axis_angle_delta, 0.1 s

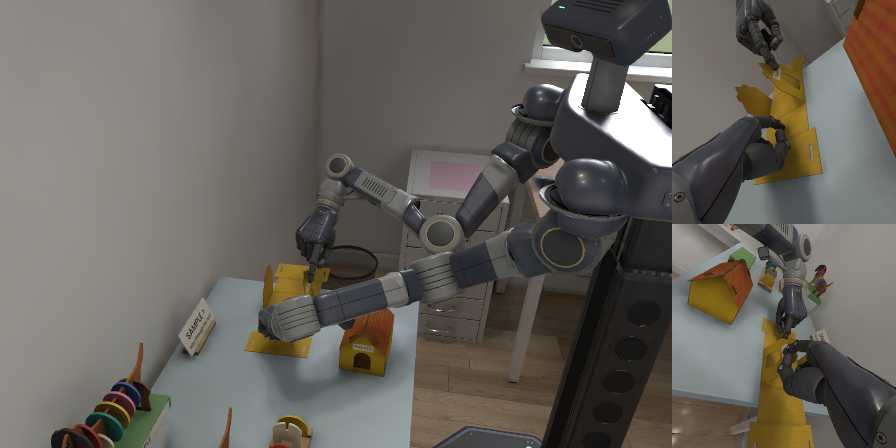R 536 -73 867, 3 14 -99, 29 95 14, 0, tips 32 78 95, 28 109 121, 5 40 64, -10 37 59, -22 37 55. L 571 140 801, 18 -9 -98, -35 92 -15, 0, tips 33 -78 95, 29 -110 121, 5 -40 64, -10 -38 59, -22 -37 54. Base. Camera 332 1019 1600, 13 -86 -48, -99 -17 3

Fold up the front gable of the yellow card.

right position: 2.2 0.0 -1.1; rotation: -0.03 -0.08 -1.00 3.5; thumb: 0.1 -0.1 -0.1; middle: 0.0 0.0 0.1; ring: 0.0 0.0 0.0; little: 0.0 0.0 0.0
left position: -0.1 0.0 -0.3; rotation: 0.92 0.31 -0.25 0.9; thumb: 0.0 0.0 0.0; index: 0.1 0.4 0.2; middle: 0.0 0.0 0.1; ring: 0.0 0.0 0.0; little: 0.0 0.0 0.1
base: 0.0 0.0 0.0
